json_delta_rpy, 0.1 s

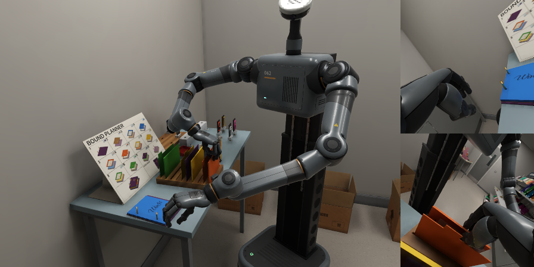R 398 -145 124, -6 9 -99, -54 83 11, 0, tips 17 38 123, 24 54 125, 6 54 124, -13 40 65. L 734 39 78, 42 -28 -86, -81 32 -50, 26, tips 17 -26 124, 25 -68 125, 6 -68 125, -14 -68 121. Base. Camera 1095 661 639, -58 -74 -35, -77 63 -5

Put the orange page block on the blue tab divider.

{"right": {"ring": {"ring_x": 0.0, "ring_y": 0.0, "ring_z": -0.9}}, "left": {"grip": 0.26}}
